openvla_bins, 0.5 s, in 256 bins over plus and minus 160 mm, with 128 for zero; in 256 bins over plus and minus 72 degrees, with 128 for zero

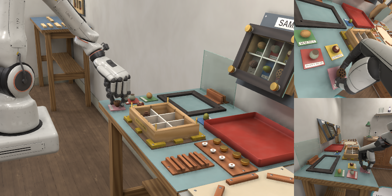R -124 15 1529, -2 95 33, 87 17 -46, 11, tips 22 43 176, 22 89 178, 9 61 101, -14 57 90, -30 56 81. Base. Camera 555, 1 -94 -33

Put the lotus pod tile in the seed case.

128 121 125 128 128 128 0 128 128 128 128 128 128 128 128 124 128 129 123 128 130 124 128 128 128
